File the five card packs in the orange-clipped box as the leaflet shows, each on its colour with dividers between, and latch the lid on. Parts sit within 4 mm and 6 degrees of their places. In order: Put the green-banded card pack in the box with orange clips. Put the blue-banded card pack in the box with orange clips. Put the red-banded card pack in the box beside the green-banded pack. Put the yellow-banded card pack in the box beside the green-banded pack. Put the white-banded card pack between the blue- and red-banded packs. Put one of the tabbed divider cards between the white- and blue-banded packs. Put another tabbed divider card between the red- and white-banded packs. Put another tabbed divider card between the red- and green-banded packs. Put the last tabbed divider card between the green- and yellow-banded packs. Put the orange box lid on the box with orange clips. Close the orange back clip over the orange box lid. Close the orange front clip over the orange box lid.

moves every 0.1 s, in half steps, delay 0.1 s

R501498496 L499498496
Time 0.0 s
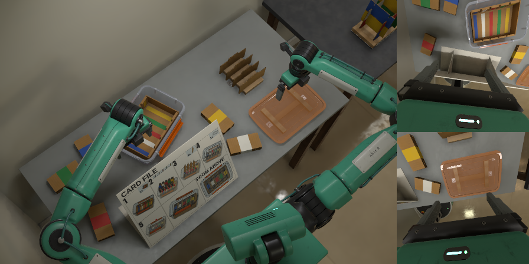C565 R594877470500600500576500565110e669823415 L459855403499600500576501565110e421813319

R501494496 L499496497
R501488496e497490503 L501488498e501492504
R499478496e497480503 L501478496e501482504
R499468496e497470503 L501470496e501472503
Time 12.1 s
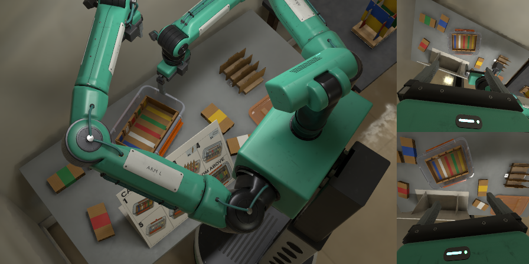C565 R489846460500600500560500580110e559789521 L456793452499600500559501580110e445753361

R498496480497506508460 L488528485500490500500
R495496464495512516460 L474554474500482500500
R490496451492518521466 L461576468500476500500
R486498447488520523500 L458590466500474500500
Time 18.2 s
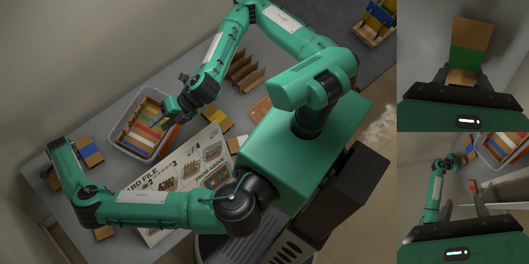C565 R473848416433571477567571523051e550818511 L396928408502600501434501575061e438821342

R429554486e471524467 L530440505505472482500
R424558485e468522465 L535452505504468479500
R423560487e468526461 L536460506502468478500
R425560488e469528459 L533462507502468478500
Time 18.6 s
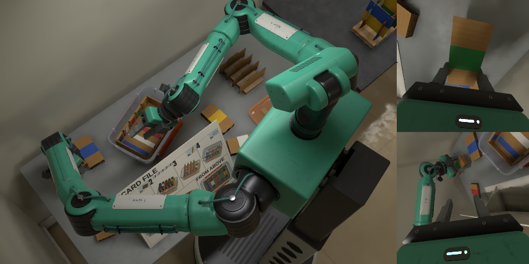C565 R456861413433571477567571523051e543823503 L402918409515599505420509559061e437817337

R429556488e470524457 L535460508501468477500
R435552487e472522459 L536460506498468477500
R451538491 L533458507498470477500
R470524495 L533460507498470477500
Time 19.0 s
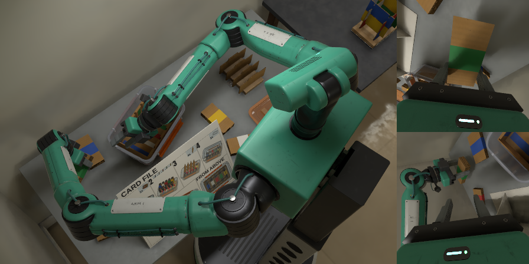C565 R443871410433571477567571523051e539827496 L408910411528596509412522542061e436815334

R487510499 L535460505496470476500
L536460506494470475500
L535460505493472477500
L535460505492472476500
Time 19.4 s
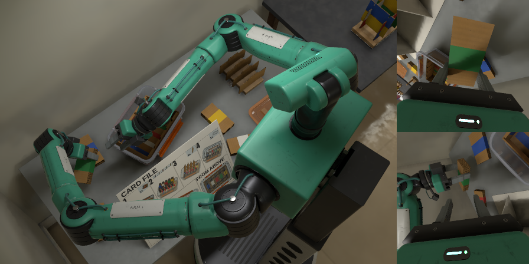C565 R440873410433571477567571523051e537828494 L415902412541590514410538521061e436814331

L533458507492472476500
L533458507490472475500
L533458507490474475500
L535458505488474474500
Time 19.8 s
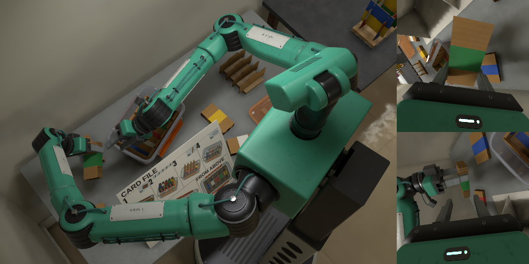C565 R440873410433570477567571523051e537828494 L423893413555581519418557497061e436812328

L533460507488476474500
L532462506490478475500
L524470503491482480500e498494503
L516480501493490489500
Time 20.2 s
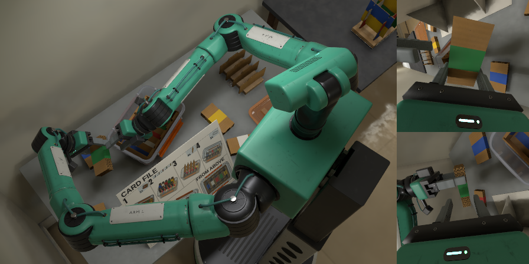C565 R440873410433570477567571523051e537828494 L428886414565572523431569479061e435811326

L511488502496496495500
hold
hold
L502498501500500500500
hold
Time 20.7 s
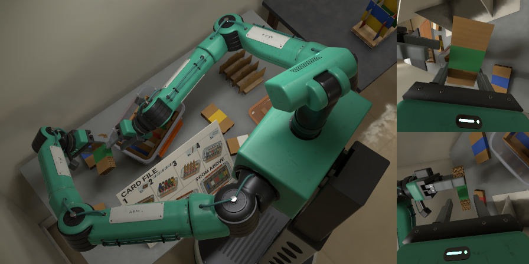C565 R440873410433570477567571523051e537828494 L429885415567571523433570477061e435810326

hold
R496506502
R486516503502500501500
R475526503503500502500
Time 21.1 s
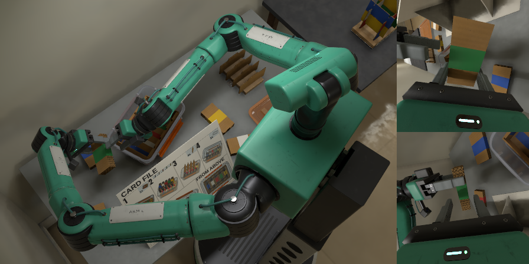C565 R439874411433571477567571523051e537829493 L429885415567571523433570477061e435810327

R467532500
R471528498501502503500
R482520495e488506481
R494508498e492498490
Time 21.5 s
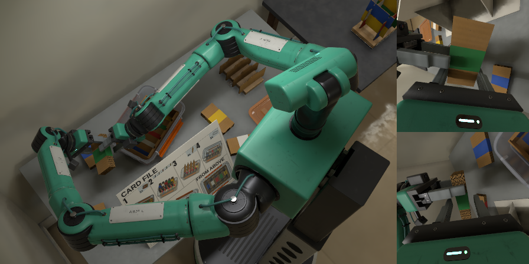C565 R432881410432570478566572524051e534832488 L429885415567571523433570477061e435810327

R500500500
R504498500
R504498500500500500460
R502498501500500500460
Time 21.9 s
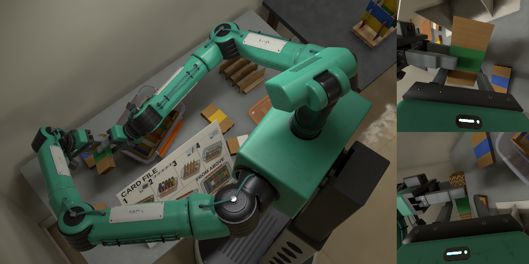C565 R432882410432570478566572523051e534831488 L429885415567571523433570477061e435810327

R503498499500500500460
R504498500500500500473 L503496499
hold
hold
hold
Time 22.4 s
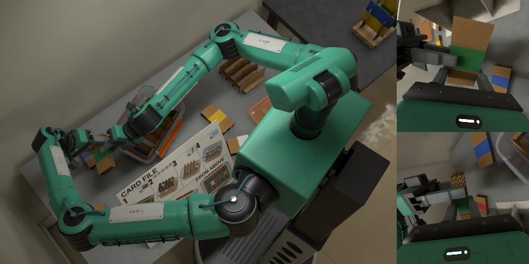C565 R432882410432570478566572524026e534831488 L429885415567571523433570477062e435810327

L503496499500500500522
hold
hold
hold
hold
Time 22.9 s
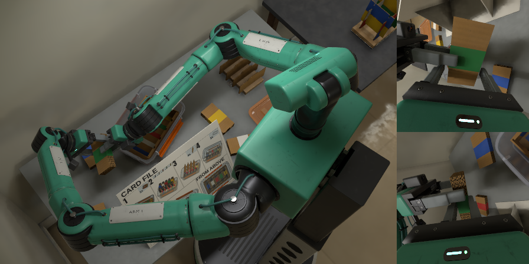C565 R432882410432570478566572524026e534831488 L429885415567571523433570477084e435810327

hold
L503496499
L493488496
R504498500 L480478494
R509502508504496498500 L463476495499496509500
R518506521509492494500 L451484502497492517500
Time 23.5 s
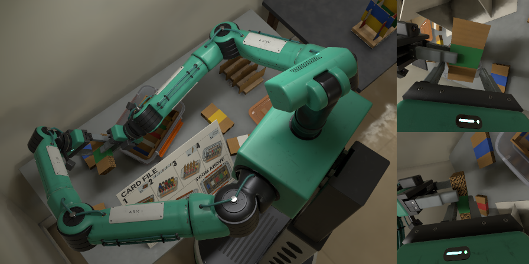C565 R432882410432570478566571524026e534831488 L426882414566571523433570477084e435809326

R529512537516488486500 L458514514496490526500
R539518551521484482500 L472544525494488532500
R545522559523480479500e503448533 L479556529495486535500
R548522563523478479500e502448530 L479556529495486535500
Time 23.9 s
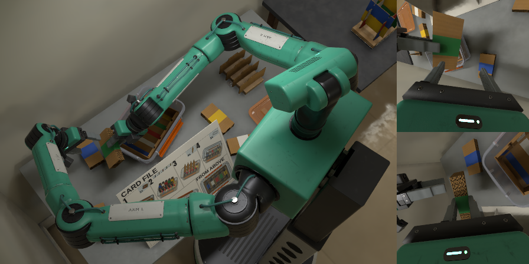C565 R439886421444581482570558541026e535823495 L417889418546585525421552467084e435807329

R547520560521478478500e505454527 L480558528497486534500
R549522562522476476500 L480558528499486535500
R549522562520476475500 L480558528499484535500
R548522563518476476500 L479556529499484535500
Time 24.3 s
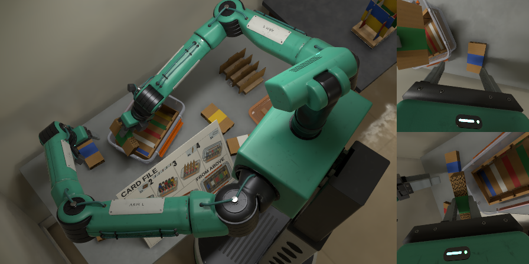C565 R449891434461591488570538561026e537814500 L411902424521594527415531458084e435808333

R548522563518474476500 L479556529499484535500
R548520563518474476500e506478513 L479554529499484535500
R548520563516474475500e504482509 L480552528500486533500
R546518562513476475500e505490508 L481546526501486532500
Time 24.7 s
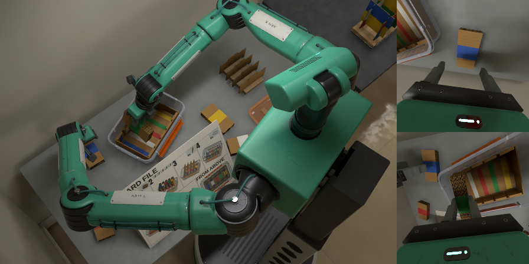C565 R457895446477597493563520575026e539811503 L407913430498596528415513449084e435809339

R547520560512476474500e507496507 L485534519503490525500
R544518558511476476500e506496506 L493522512502494515500
R535512546509480482500 L498510503500496507500
R525506528505488489500
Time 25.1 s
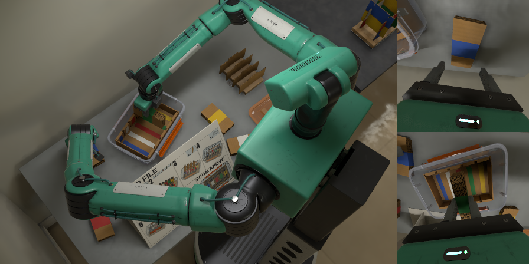C565 R467899460497600499550502587026e541809506 L404920433481594528418500443084e436811347

R511500512502494494500
hold
hold
R503498499
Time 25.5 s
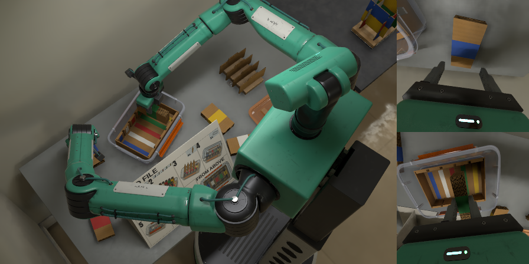C565 R468900461500600500547500588026e541809506 L404920433481594528418500443084e436811347

R502500501 L502500501
R501510506502502501500 L501512506
R501522510504502500500 L501528510
R499542513504502500500 L500544514
R499558513 L497554517
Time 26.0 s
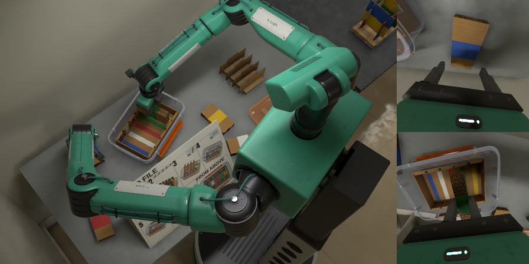C565 R468903463500600502548499588026e541812505 L403924435481594528418500443084e438816351

R503564507e491538480 L495548516
R503562502502502501500e491532480 L495534511501500503460
R503550499 L500516504501500503460
R504538498 L503504499502500501460
